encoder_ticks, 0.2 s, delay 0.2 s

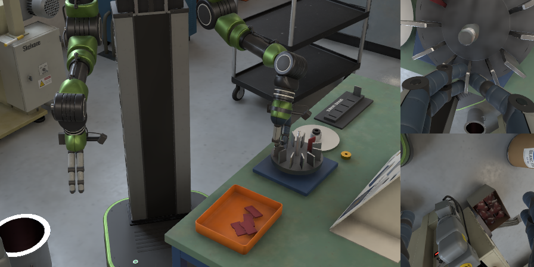R joints 10 -7 92 -3 -109 -5, 398 -282 73, 27 -5 -96, 96 -9 27, 126, tips 0 -75 146, 12 74 147, -12 74 147. L joints 26 -15 102 31 -72 113, 370 315 94, -10 6 -99, 81 -58 -12, 0, tips 0 10 145, 12 -8 147, -12 -8 147. Torso joints 810. Base. Camera 1739 -213 1084, -82 17 -55, 21 98 0
2162,1969,3093,2012,807,1996,126,0,-75,146,12,74,147,-12,74,147,2338,1880,3206,2395,1227,3336,0,0,10,145,12,-8,147,-12,-8,147,810,0,0,2048

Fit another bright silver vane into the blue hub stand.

2162,1969,3094,2012,807,1996,126,0,-75,146,12,74,147,-12,74,147,2344,1870,3277,2388,1182,3371,6,0,13,145,12,-11,147,-12,-11,147,810,0,0,2048
